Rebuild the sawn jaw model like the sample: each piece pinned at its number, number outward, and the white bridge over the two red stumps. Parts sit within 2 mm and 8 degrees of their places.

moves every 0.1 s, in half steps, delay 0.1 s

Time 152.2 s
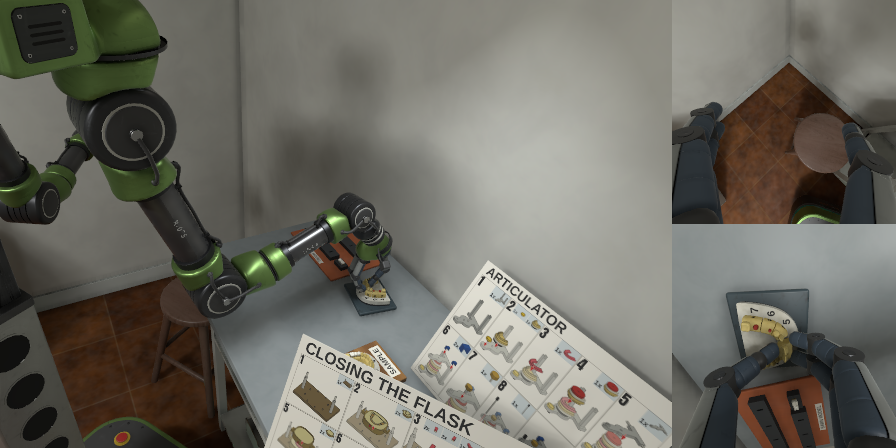C533 R536697483497600499407497462010t500487645i512514646m488513646e453656426 L355699602511580559595509471126t500575645i512426647m488426647e333657488

R500504500
hold
R498504499
R500504497
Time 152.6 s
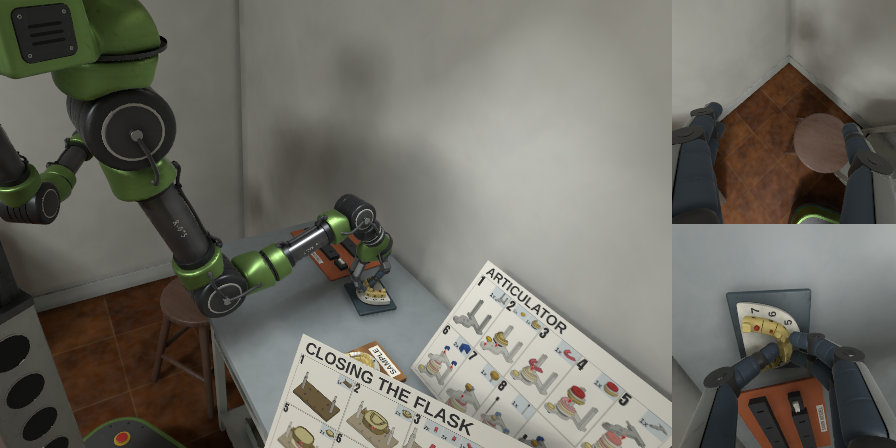C533 R537698483497600499407497462010t500487645i512514646m488513646e453656427 L355699602511580559595509471126t500575645i512426647m488426647e333657488

hold
hold
hold
hold
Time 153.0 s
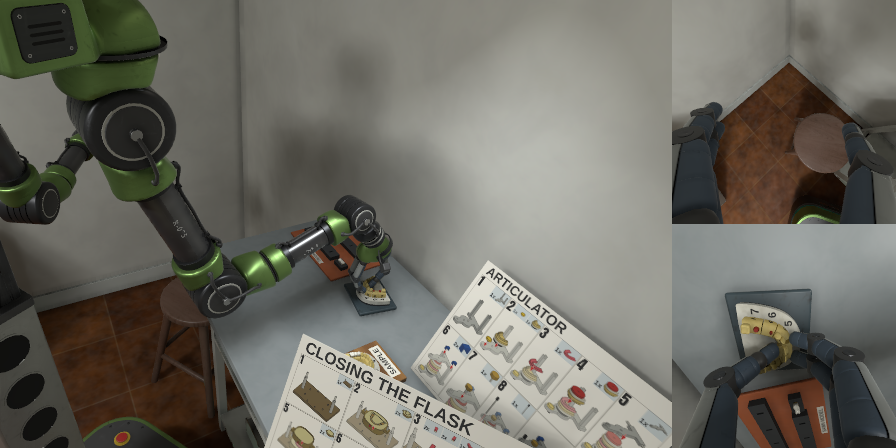C533 R537699483497600499407497462010t500487645i512514646m488513646e453656426 L355699602511580559595509471126t500575645i512426647m488426647e333657488

R498500499
R498504499
R498506499
R498508499t500506498i500493498
R498506499
R498506499
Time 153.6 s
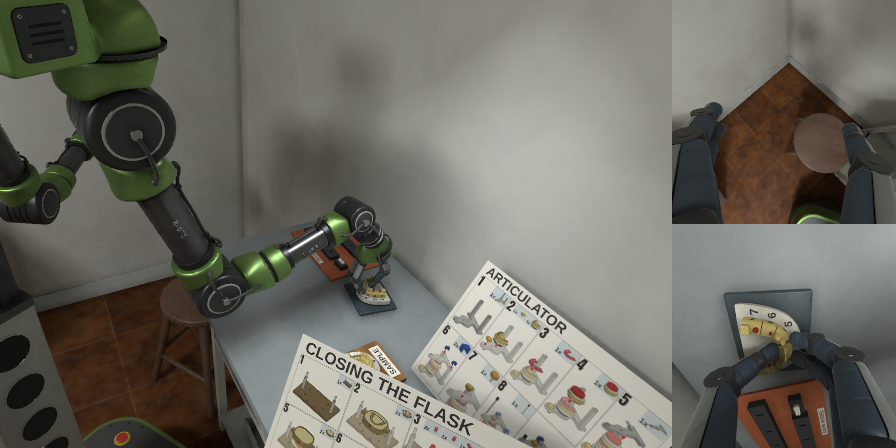C533 R537700483497600499407497462010t500487645i512514646m488513646e453656426 L355699602511580559595509471126t500575645i512426647m488426647e333657488

hold
hold
hold
hold
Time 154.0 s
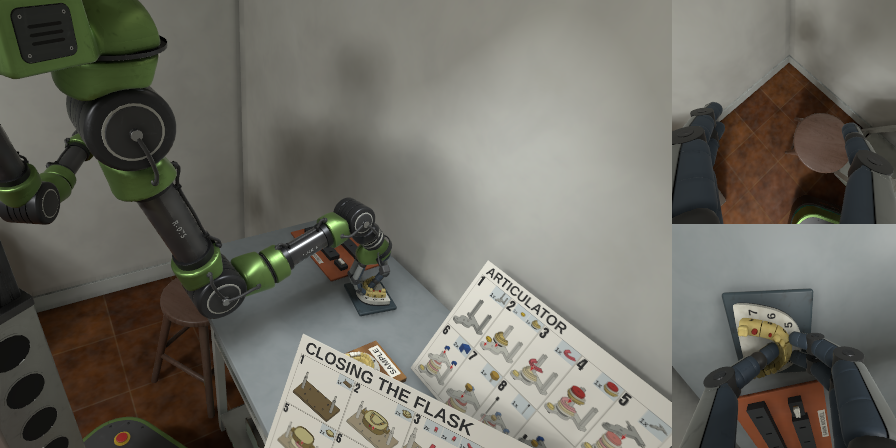C533 R537700483497600499407497462010t500487645i512514646m488513646e453656426 L355699602511580559595509471126t500575645i512426647m488426647e333657488

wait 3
Rt500503499i500497499m500497499
Rt500501500i500499500m500499500
Rt500499500i500502500m500502500
Rt500497500i500503500m500503500
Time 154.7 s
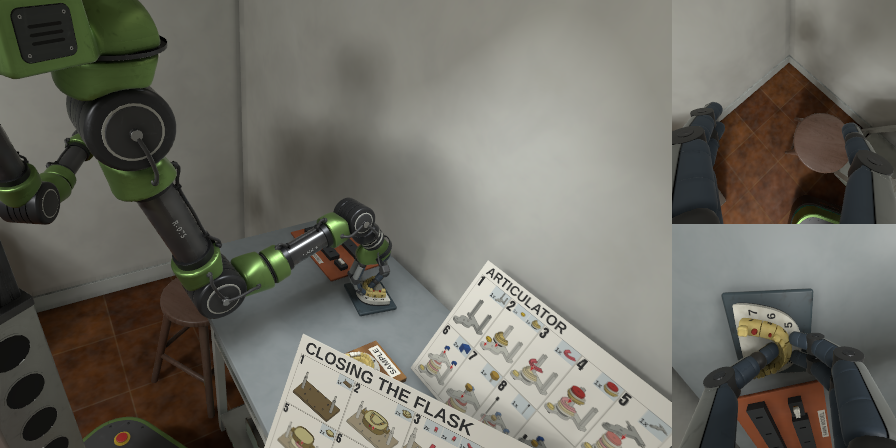C533 R536700483497600499407497462011t500486645i512514646m488514646e453656426 L355699602511580559595509471126t500575645i512426647m488426647e333657488

Rt500497500i500503500m500503500
hold
Rt500498500i500501500
hold
R500496497
R500488497
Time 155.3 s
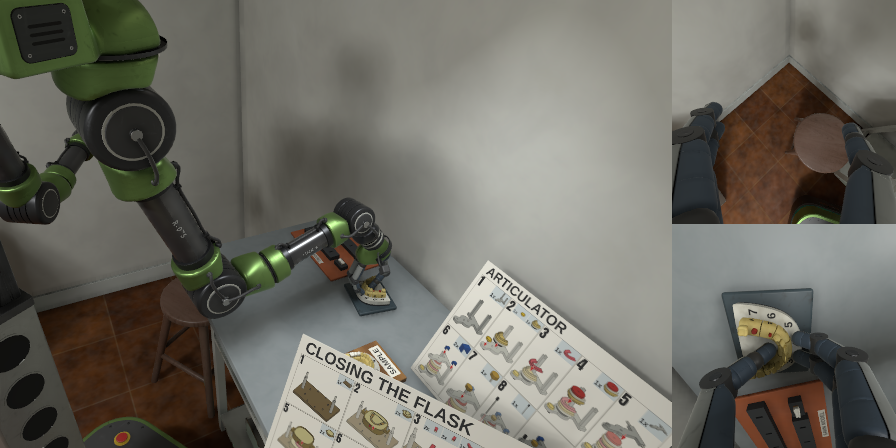C533 R536700483497600499407497462018t500482645i512517646m488517646e453656426 L355699602511580559595509471126t500575645i512426647m488426647e333657488

R500476497
R498462499t500499500i500501500m500501500
R498452499
R498446499t500499500m500501500
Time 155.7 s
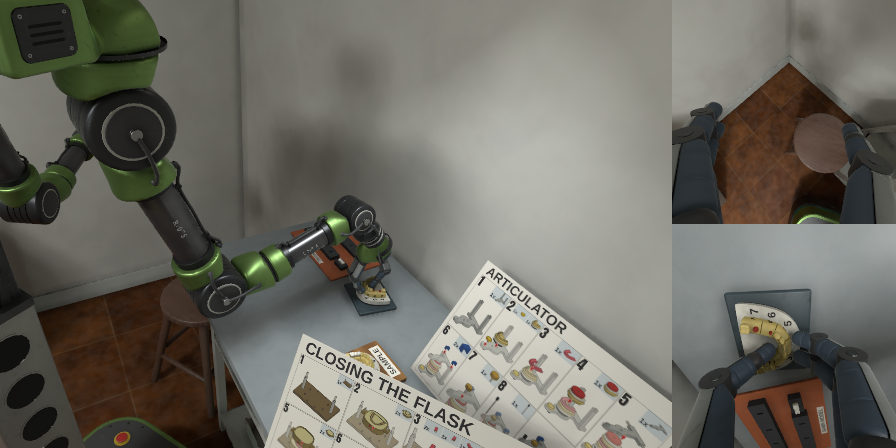C533 R537697483497600500407497462019t500482645i512517646m488517646e453656427 L355699602511580559595509471126t500575645i512426647m488426647e333657488

R500448497
R500454497
R500468497
R500480500
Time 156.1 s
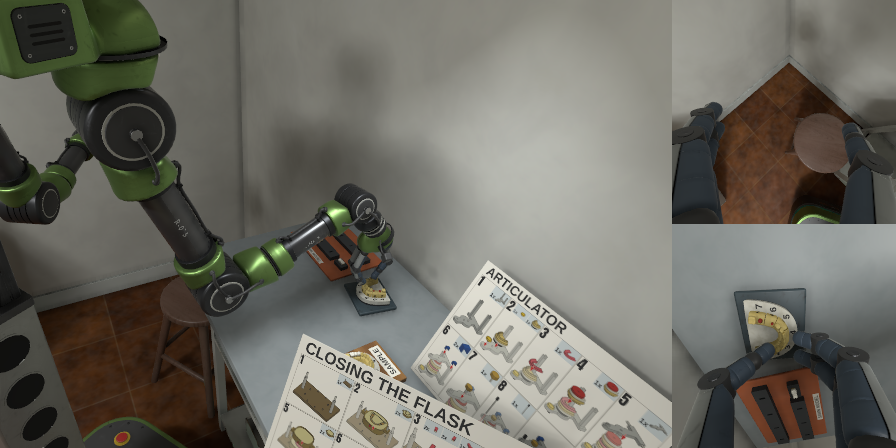C533 R536689483497600500407497462020t500481645i512518646m488518647e455656427 L355699602511580559595509471126t500575645i512426647m488426647e333657488

hold
hold
hold
hold
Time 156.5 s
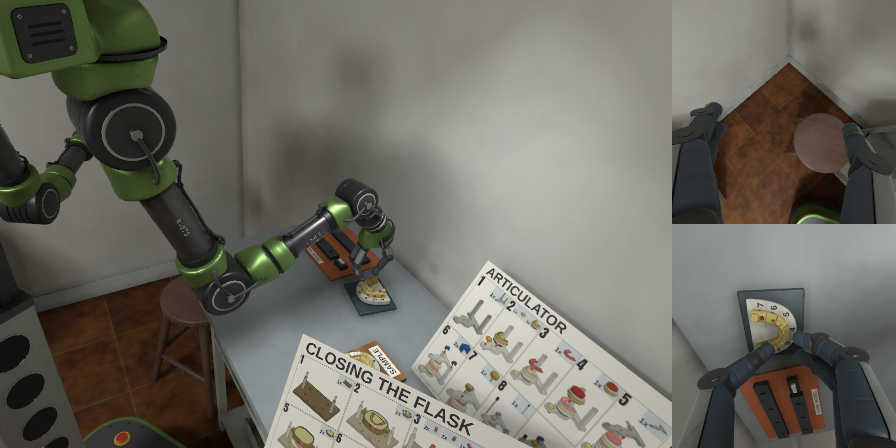C533 R537688483497600499407497462020t500481645i512518646m488518647e455655428 L355699602511580559595509471126t500575645i512426647m488426647e333657488

Rt500497501i500503501m500503501
Rt500483504i500516504m500516504
Rt500468505i500536505m500531504
Rt500452500i500543501m500547500
Rt500462497i500540496m500538497
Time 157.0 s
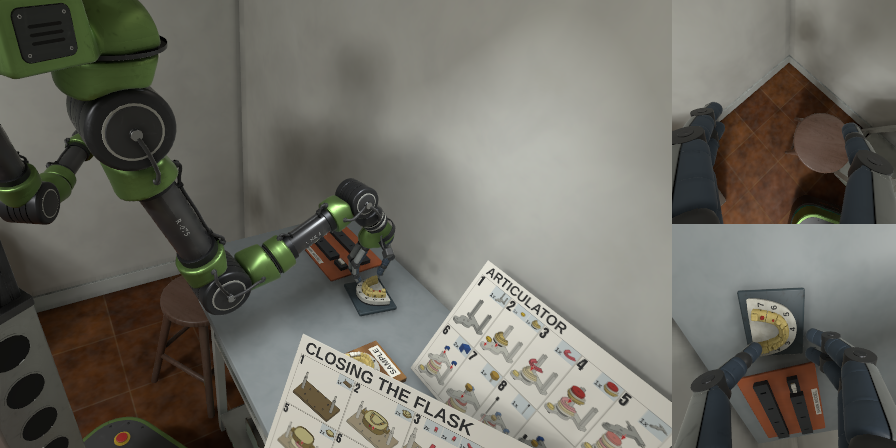C533 R537688483497600499407497462079t500451651i512548652m488546651e455655428 L355699602511580559595509471126t500575645i512426647m488426647e333657488

Rt500474495i500526495m500527496
Rm500513497
hold
Ri500501499
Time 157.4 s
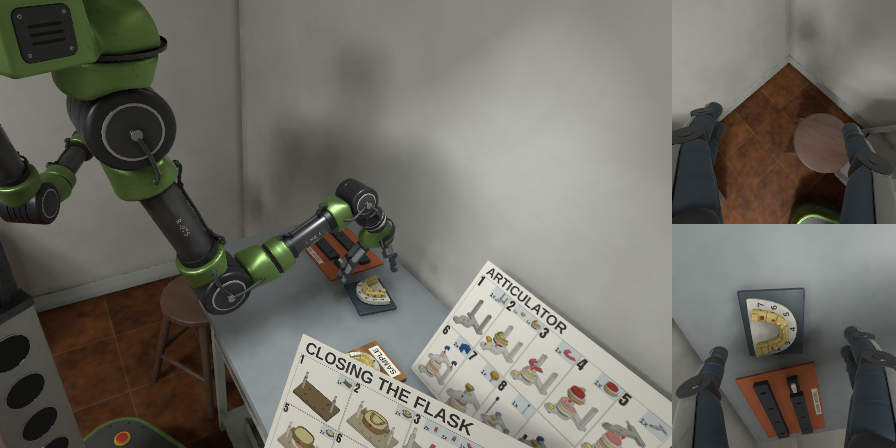C533 R537688483497600499407497462126t500425646i512574647m488573647e455655428 L355699602511580559595509471126t500575645i512426647m488426647e333657488

R496494502503498495500t500508499i500492499m500493499
R490488507510496485500t500512500i500488500m500489500
R483484520521492471500i500489499m500490499
R471484534531488456500t500511500i500489500m500490500
R461486551540482447500t500511500i500489500m500490500
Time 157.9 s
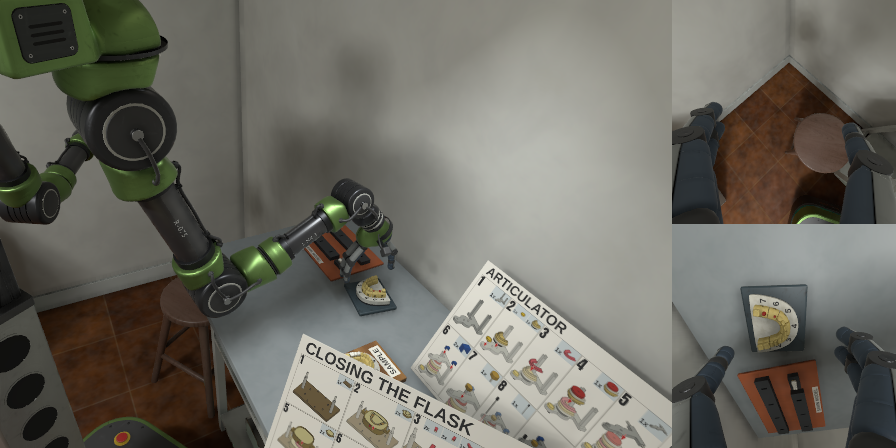C533 R536686485505600505408507460108t500437646i512561647m488562647e449658424 L355699602510580559595509471126t500575645i512426647m488426647e333657488

R450492570544476445500t500511500i500488500m500489500
R444500585533476460500t500511500i500488500m500489500
R442510599514480488500t500511498i500488496m500489499
R447524602488488516500t500511494i500488491m500489494
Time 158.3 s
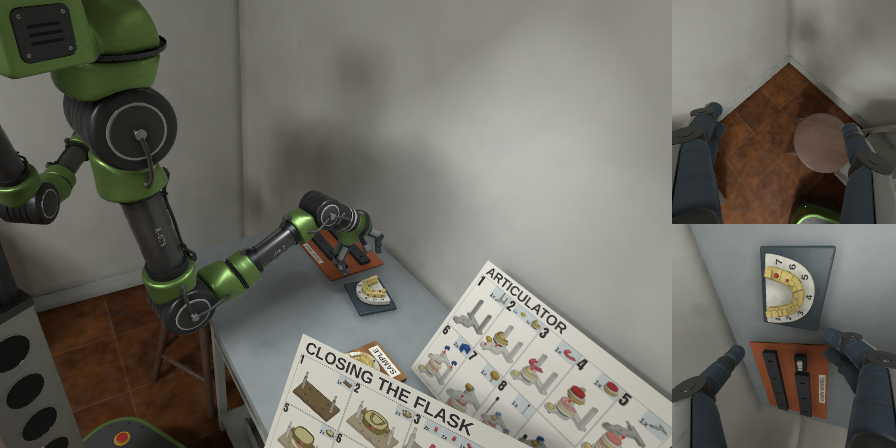C533 R530685495527593524418535456085t500448646i512549647m488551647e438660417 L355699602511580559595509471126t500575645i512426647m488426647e333657488

R456536599465496539500t500512488i500487485m500488489
R465546581455502546500t500512485i500489487m500488485
R474552557457504543500t500511489i500490492m500489489
R482548532467504533500t500511494i500490497m500490494
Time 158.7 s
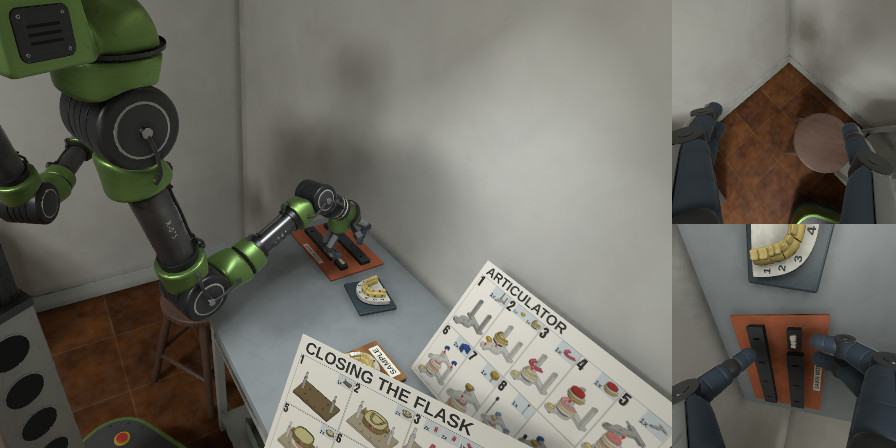C533 R523692511511599512416516449049t500466633i512531632m488533634e449656432 L355699603510580559595509471126t500575645i512426647m488426647e333657488

R490540515t500510498i500488499m500490498
R495526504t500512499i500488500m500487499
Rt500509500i500497500m500491500
Rt500502499i500499499m500498499
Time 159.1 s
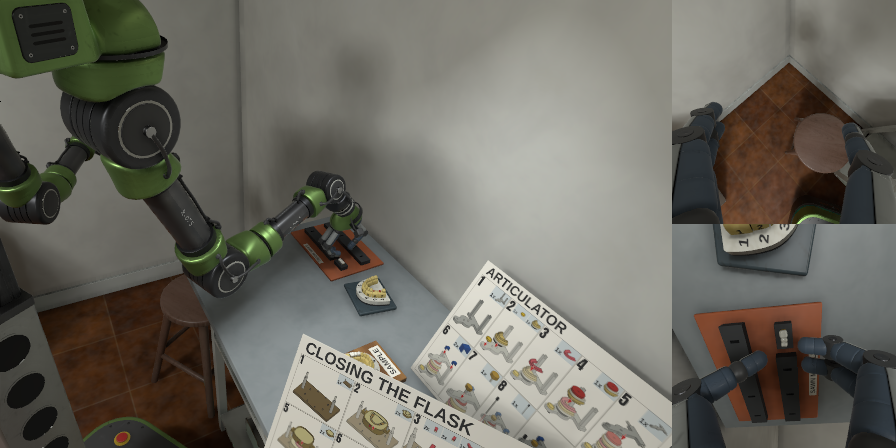C533 R521698514500600500414500449024t500479629i512518630m488520631e452654437 L355699602511580559595509471126t500575645i512426647m488426647e333658488

Rt500502500i500497500m500497500
Ri500499500m500499500
Rt500504499i500498500m500497499
Rt500502500i500497500m500497500
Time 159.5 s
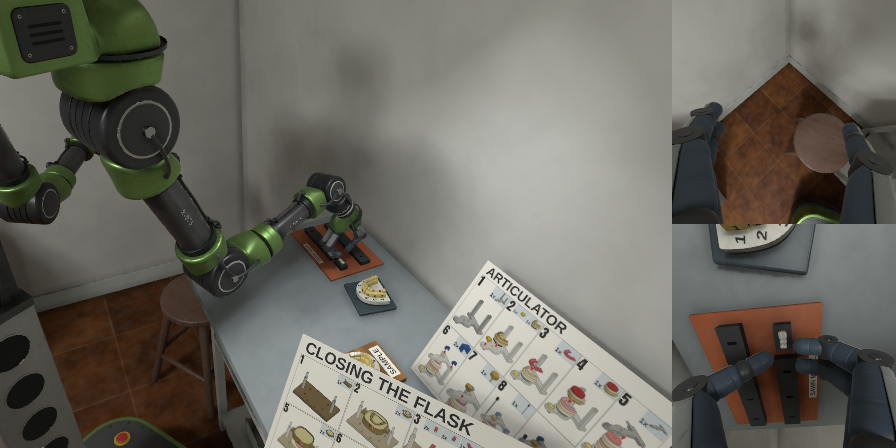C533 R521698514500600500414500449018t500482629i512517630m488517630e452654437 L355699602511580559595509471126t500575645i512426647m488426647e333658488

Ri500499500m500499500
Rt500502499i500497499m500498499
Rt500500501i500500501m500499500
Rt500502499i500498499m500498499
Rt500500501i500500501m500500501
Rt500502499i500498499m500499500
R500504497500502500500t500500501i500499500m500500501
R501514498500504500500i500500501
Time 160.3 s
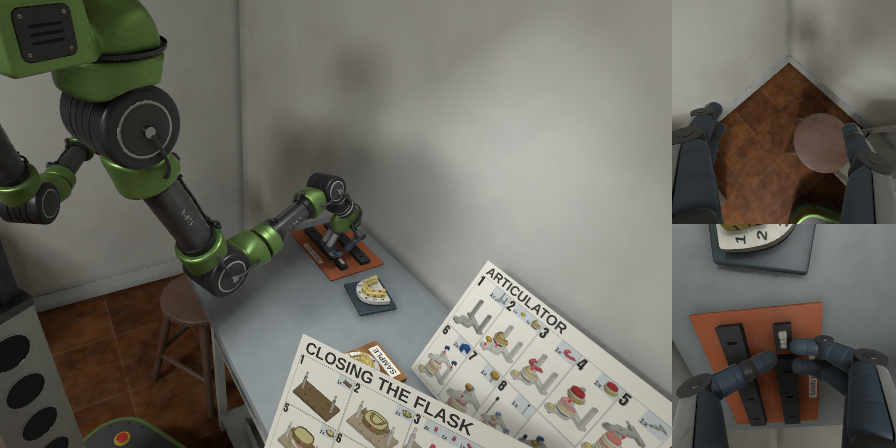C533 R521698514500600501414500449012t500485628i512514630m488514630e452654437 L355699602511580559595509471126t500575645i512426647m488426647e333658488

R501526498500506500500i500501501
R501534498
R501534498
R500532497
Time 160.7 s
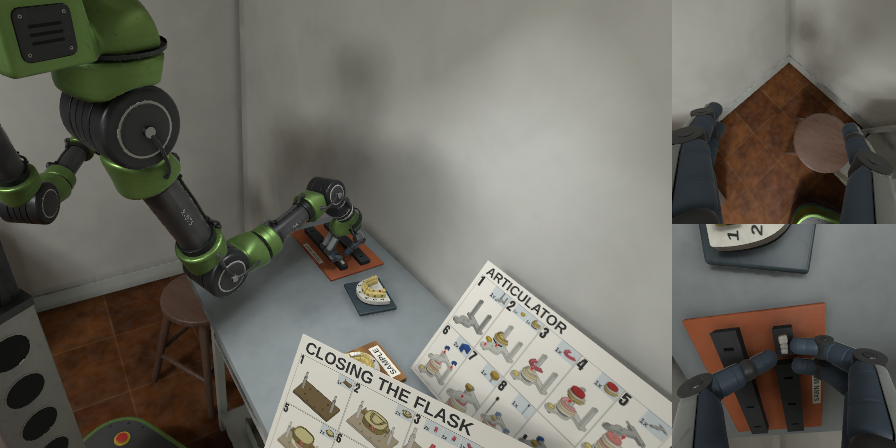C533 R521703514500600500413500451013t500484629i512514631m488515631e452654437 L355699602511580559595509471126t500575645i512426647m488426647e333658488

R500524497
R500518497
R498510499
R498506499
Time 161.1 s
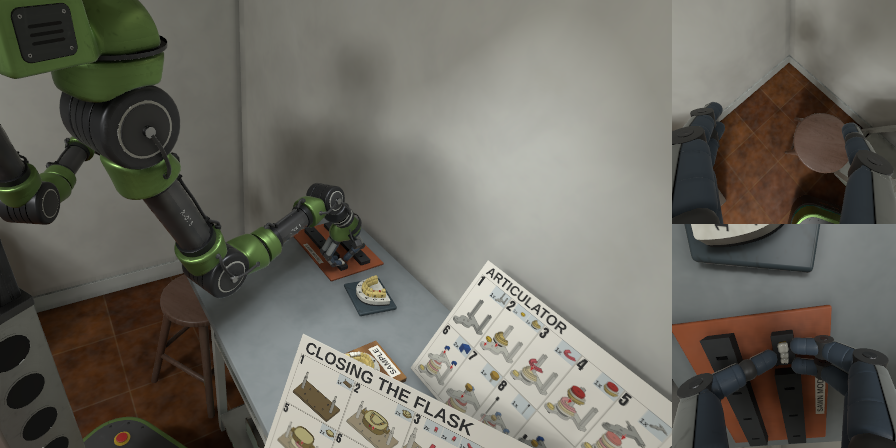C533 R521706514500600500413500451013t500484629i512515631m488515631e452654437 L355699602511580559595509471126t500575645i512426647m488426647e333658488

R498504499
hold
hold
hold
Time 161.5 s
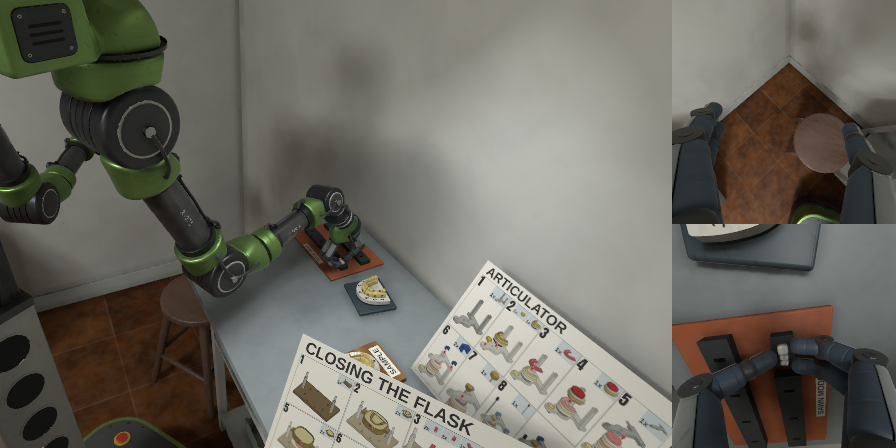C533 R521707514500600500413500451013t500484629i512515631m488515631e452654437 L355699602511580559595509471126t500575645i512426647m488426647e333658488

Rt500504500i500496500m500496500
Rt500505500i500495500m500495500
Rt500505500i500495500m500495500
Rt500500499i500495500m500495500
Rt500499499i500497500m500498500
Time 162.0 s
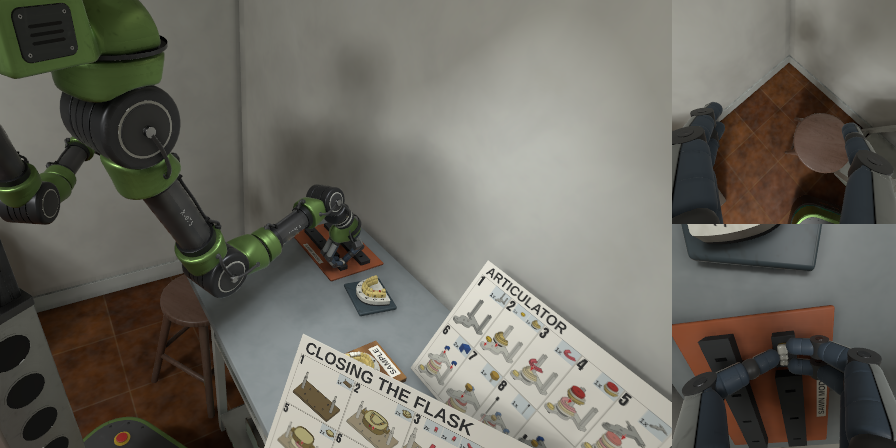C533 R521707514500600500413500451006t500487630i512510631m488510631e452654437 L355699602511580559595509471126t500575645i512426647m488426647e333657488

Rt500503498i500499499m500499499
Rt500506497i500499498
R501496498m500499499
R500492497t500505498i500499499
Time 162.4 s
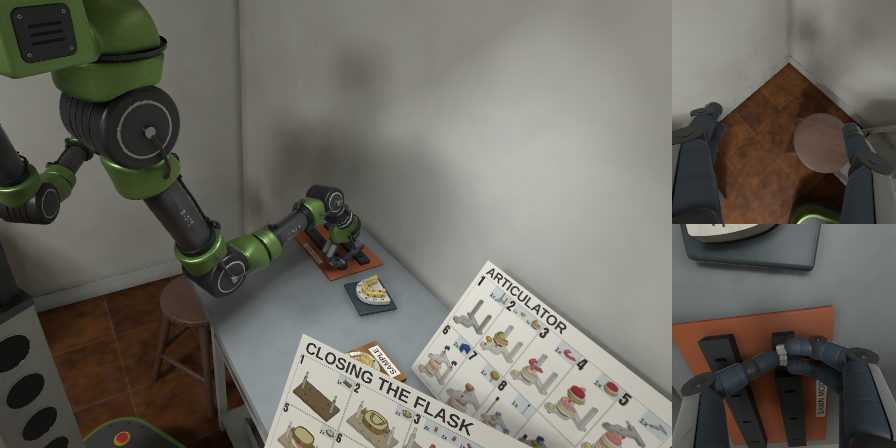C533 R521707514500600500413500451005t500487629i512509630m488510631e452654437 L355699602511580559595509471126t500575645i512426647m488426647e333658488

R500486497m500498499
R500482497t500503499i500498499
R500480497
R501480498
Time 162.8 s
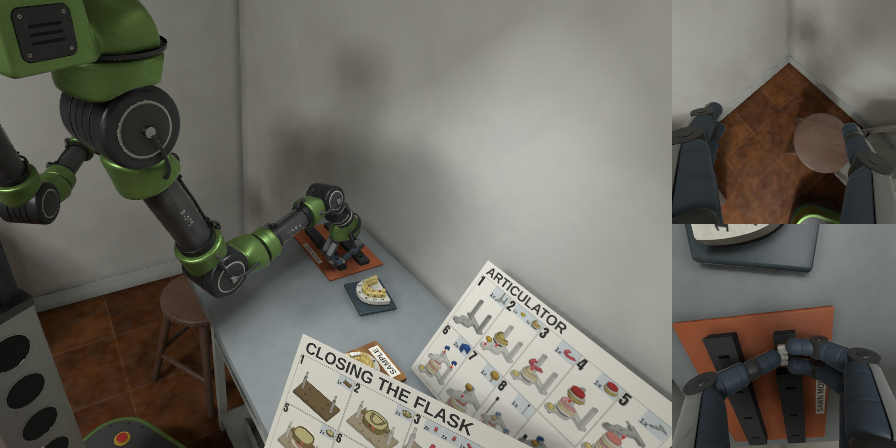C533 R521705514500600500413500451005t500488629i512510630m488510631e452654437 L355699602511580559595509471126t500575645i512426647m488426647e333658488

R500482500
hold
R498492499
hold
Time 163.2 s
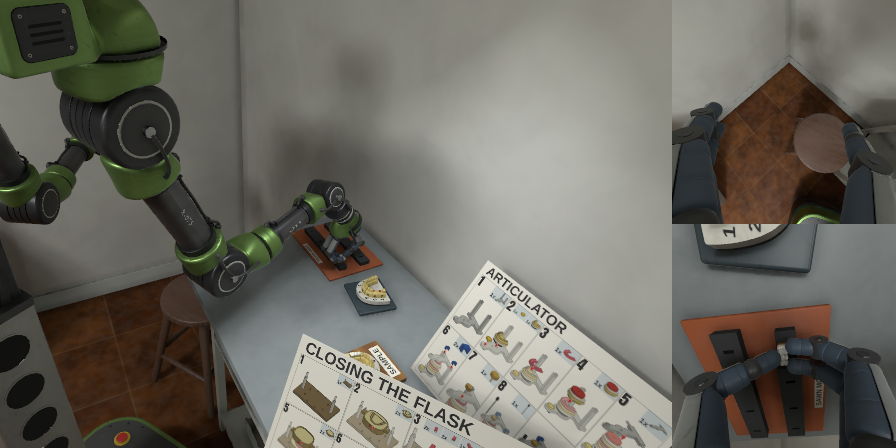C533 R521703514500600500413500451005t500488629i512510630m488510631e452654437 L355699602511580559595509471126t500575645i512426647m488426647e333658488

hold
R500498497
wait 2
R501482496505502493500m500497498
R501466491510502485500
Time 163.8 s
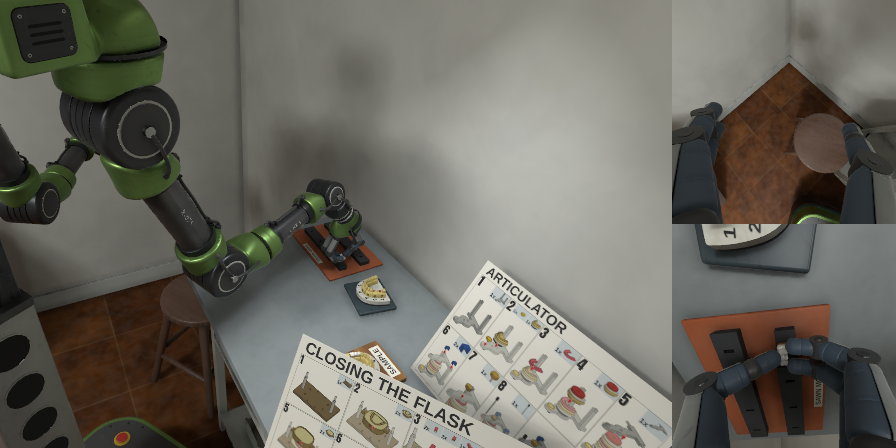C533 R521702514500600501413501451005t500488629i512510630m488510631e452654437 L355699602511580559595509471126t500575645i512426647m488426647e333658488

R506458482521504463500
R509458470532506444500
R515464459541500429500
R520468451544494421500
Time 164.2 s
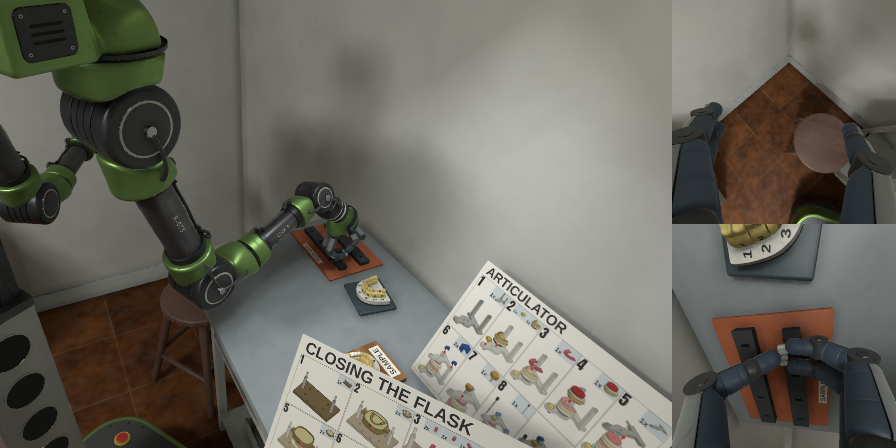C533 R523696511524596513415527456004t500488629i512510630m488510630e443658427 L355699602511580559595509471126t500575645i512426647m488426647e333658488

R522474449540482420500
R523478450533474426500
R521484453525468437500
R521488456517464448500
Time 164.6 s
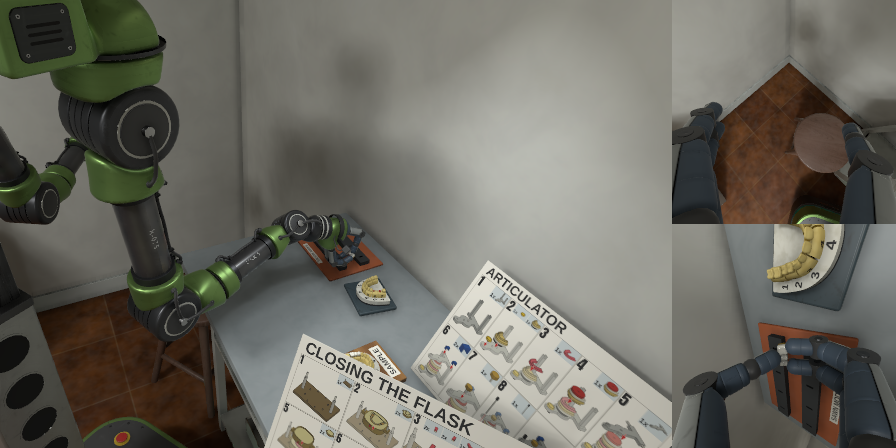C533 R528692504556576534438565457004t500488629i512510630m488510630e431661411 L355699602511580559595509471126t500575645i512426647m488426647e333657488

R520494458509460460500
R521496456504458466500
R521498456497456473500
R524496456490454480500
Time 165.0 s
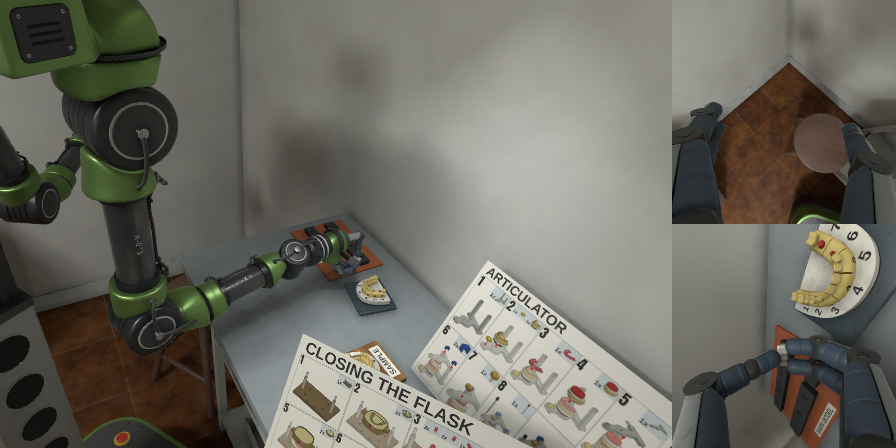C533 R531691498562562549462578449004t500488629i512510630m488510630e425661406 L355699602511580559595509471126t500575645i512426647m488426647e333657488

R527498455479446488500
R530502450466440496500
R534504448452436505500
R535506447438436515500
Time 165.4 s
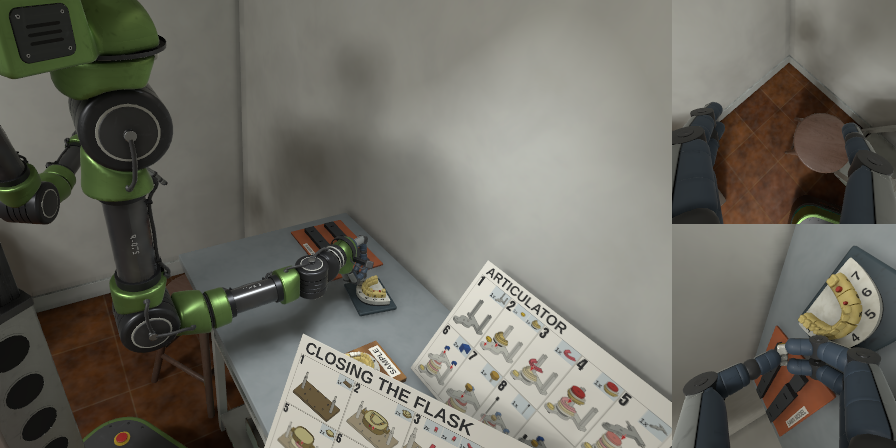C533 R536690492549566557485571432004t500488629i512510630m488510630e429661409 L355699602511580559595509471126t500575645i512426647m488426647e333657488

R535506447427442524500
R534508448418450532500
R534508453413460539500
R530508458413470543500
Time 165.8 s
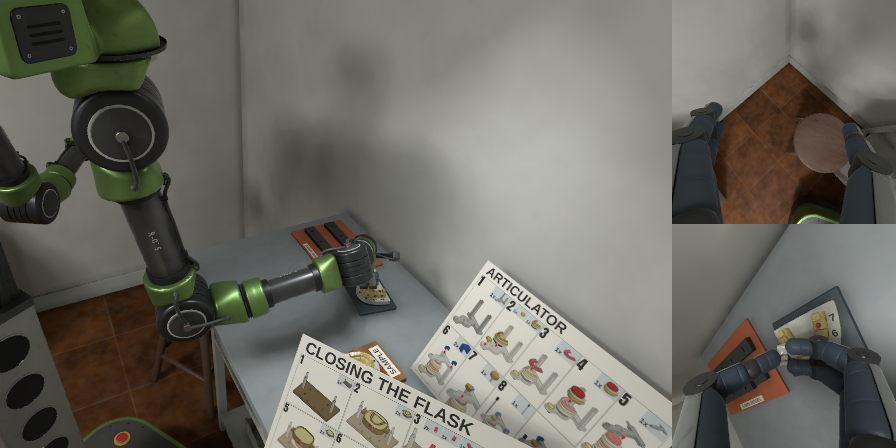C533 R540692486527587542499544410004t500488629i512510630m488510630e442660414 L355699602511580559595509471126t500575645i512426647m488426647e333657488

R526512467424480542500
R517516476440488536500
R510520485461494524500
R503520492
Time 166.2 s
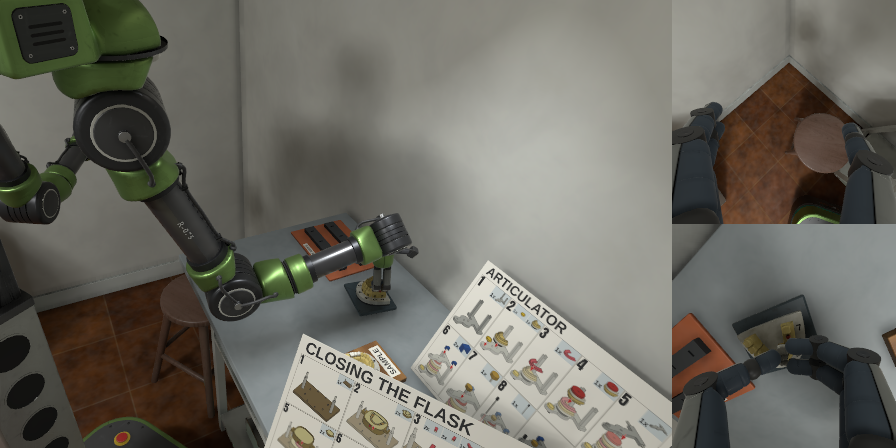C533 R543695480502600505505505400004t500488629i512510630m488510630e465653425 L355699602510580559595509471126t500575645i512426647m488426647e333657488

R499514494491498506500
hold
R498502499
Rt500502499
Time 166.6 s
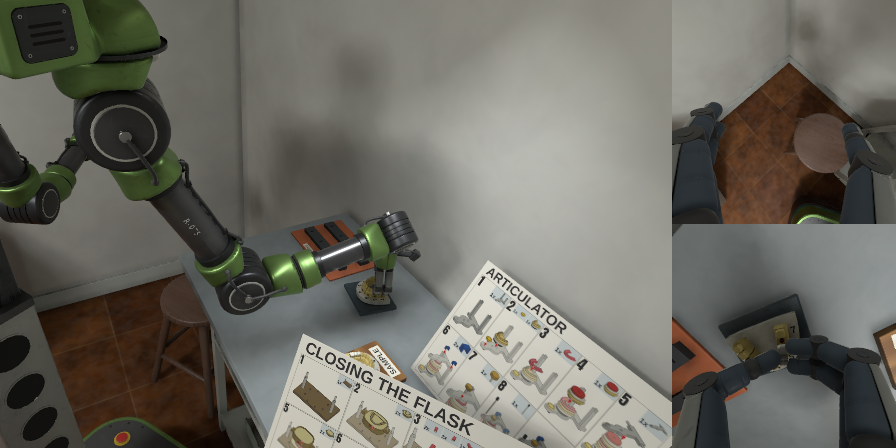C533 R543697479500600501505501400004t500488629i512510630m488510630e466652426 L355699602511580559595509471126t500575645i512426647m488426647e333658488

hold
hold
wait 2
R498502499
R500506500
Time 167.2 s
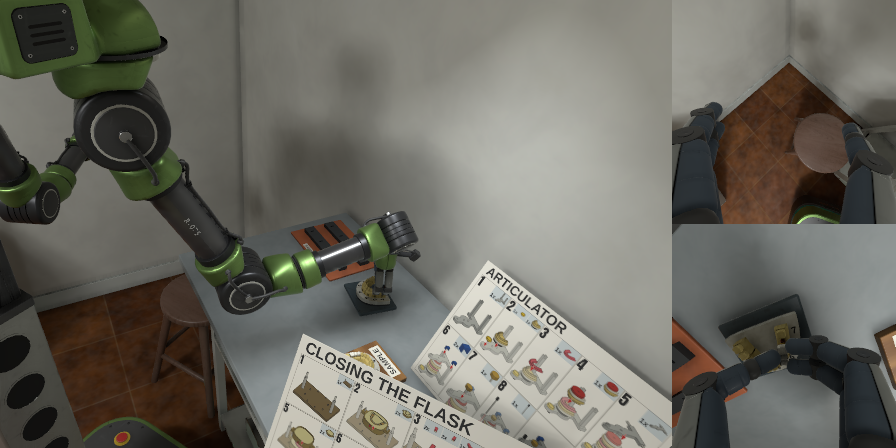C533 R543697479500600501505501400005t500488629i512510630m488510630e466652426 L355699602511580559595509471126t500575645i512426647m488426647e333657488

R500510500
R500510500
hold
R498504499
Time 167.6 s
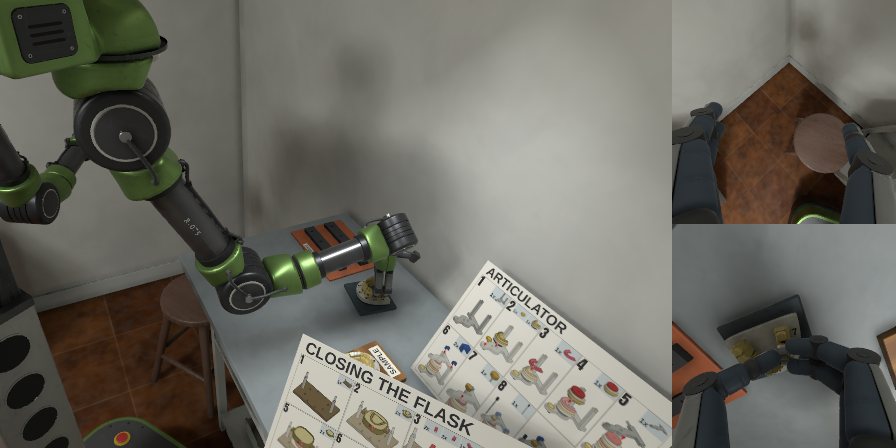C533 R544699480500600501505501400005t500488629i512510630m488510630e466652426 L355699602511580559595509471126t500575645i512426647m488426647e333657488

R497502498
R497502498
R497502498
R498504499
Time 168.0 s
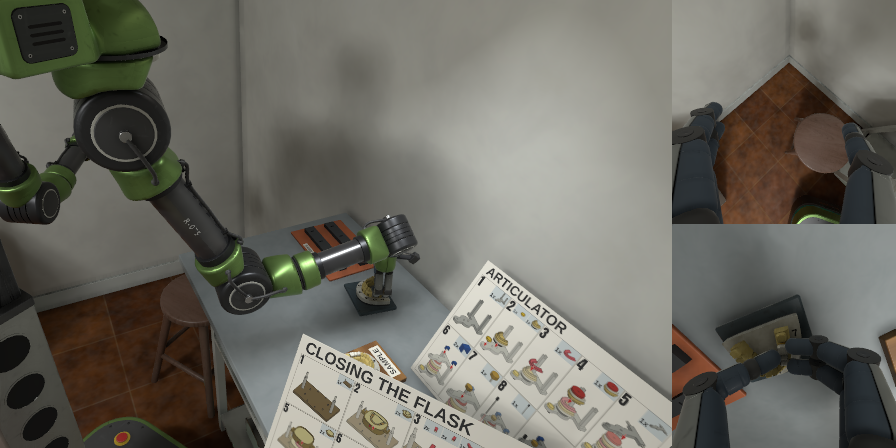C533 R543700480500600501505501400005t500488629i512510630m488510630e466652426 L355699602511580559595509471126t500575645i512426647m488426647e333657488

R500504497
R500506497
hold
R498502499
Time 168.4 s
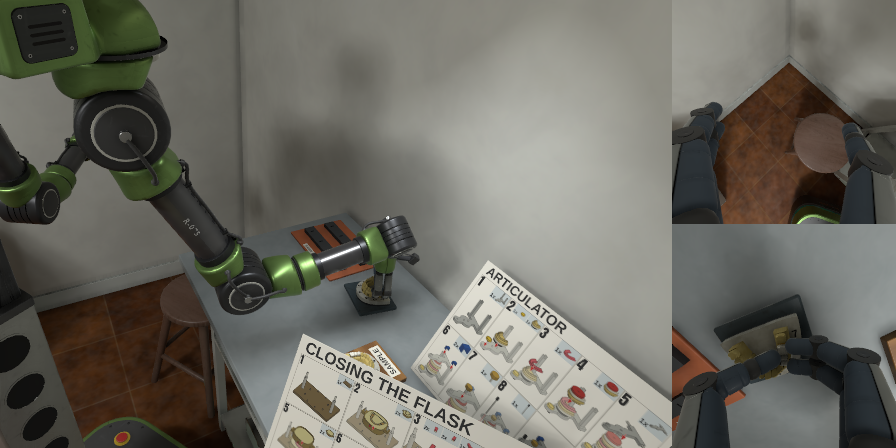C533 R544700479500600501506501400005t500488629i512510630m488510630e466652426 L355699602511580559595509471126t500575645i512426647m488426647e333657488

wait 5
R498498499
hold
hold
hold
R498500499
R498502499
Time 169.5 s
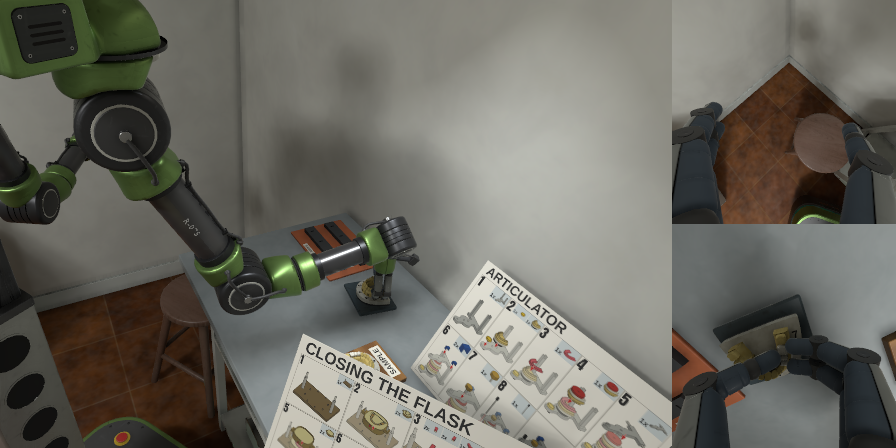C533 R543701480500600501505501400005t500488629i512510630m488510630e466652426 L355699602511580559595509471126t500575645i512426647m488426647e333657488

hold
hold
hold
hold
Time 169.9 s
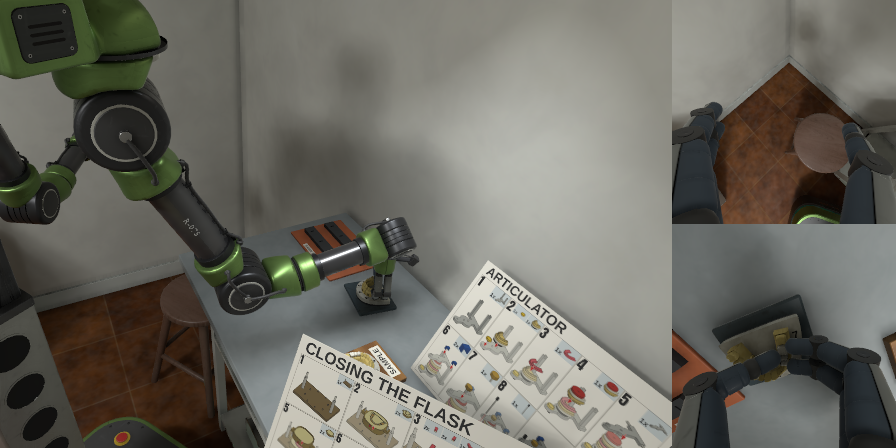C533 R543701480500600501505501400005t500488629i512510630m488510630e466652426 L355699602511580559595509471126t500575645i512426647m488426647e333657488

Rt500501500i500498499m500498499
Rt500499500i500499500m500499500
Rt500498500i500502500m500502500
Rt500497500i500503500m500503500
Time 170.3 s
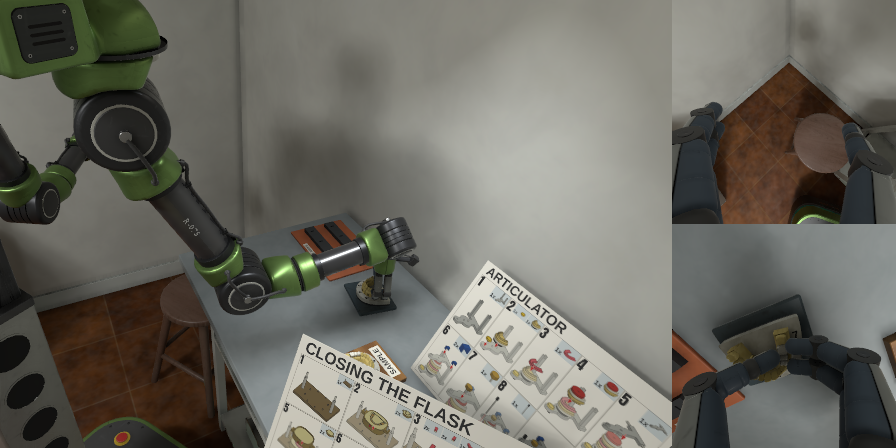C533 R543701480500600501505501400006t500487630i512510630m488510630e466652426 L355699602511580559595509471126t500575645i512426647m488426647e333657488

Rt500497500i500504500m500504500
hold
Ri500503500m500503500
hold
R498494499i500501500
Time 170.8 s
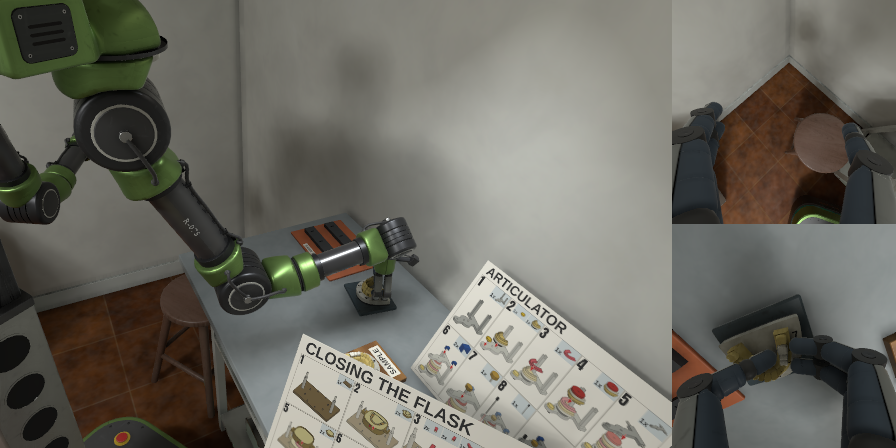C533 R543701480500600501505501400013t500484630i512514630m488514630e466652426 L355699602511580559595509471126t500575645i512426647m488426647e333657488

R498486499
R498476499
R498464499
R498450499
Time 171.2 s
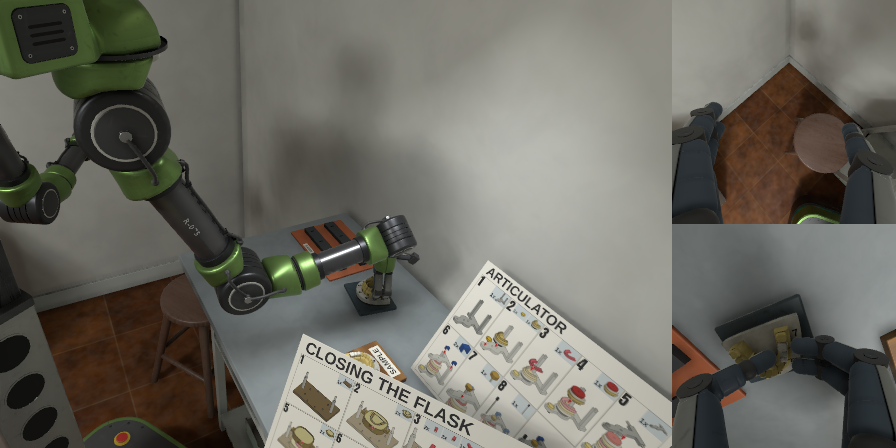C533 R543699480500600501505501400014t500484630i512515630m488515630e466652426 L355699602511580559595509471126t500575645i512426647m488426647e333657488

R498434499
R498424499
R498422499
R498430499
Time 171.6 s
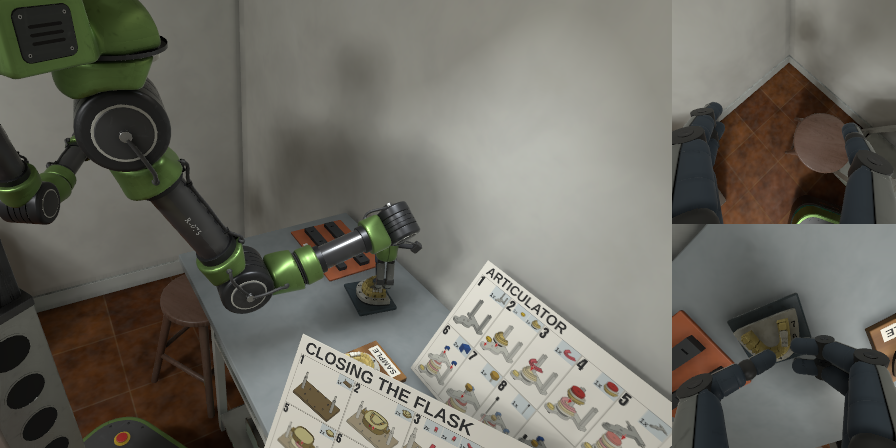C533 R543688480500600501505501400014t500484630i512515630m488515630e467651426 L355699602511580559595509471126t500575645i512426647m488426647e333657488

R498446499
R498464499
hold
R498490499
